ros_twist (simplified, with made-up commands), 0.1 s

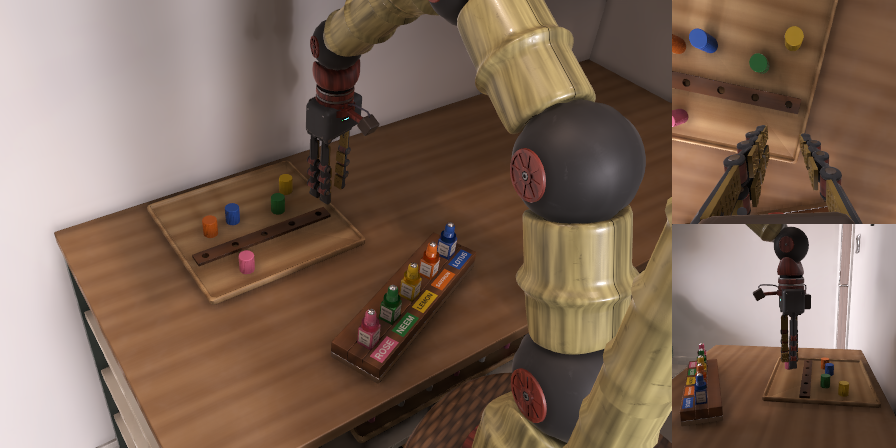R 597 -297 111, 1 0 -100, -6 -100 0, 39. Base. Camera -36 504 878, 47 -61 -65, -77 -63 4

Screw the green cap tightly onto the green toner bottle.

twist: {linear: {x: 0.243, y: 0.059, z: -0.061}, angular: {x: 0.00, y: 0.07, z: 0.26}}
gripper: {position: 0.039}
cmd_vel: {linear: {x: 0.000, y: 0.000}, angular: {z: 0.00}}
